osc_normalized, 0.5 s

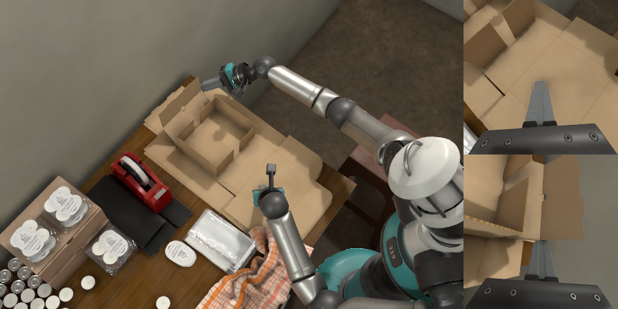R 476 -629 49, 87 -10 -48, 39 -45 81, 0. L 323 -286 20, -2 -56 -83, -100 3 0, 0. Camera 505 283 1431, -7 -44 -90, -99 13 1

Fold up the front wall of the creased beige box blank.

[-0.186, 0.211, 0.147, 0.000, 0.000, 0.000, 1.00, 0.000, 0.000, 0.000, 0.000, 0.000, 0.000, 1.00]
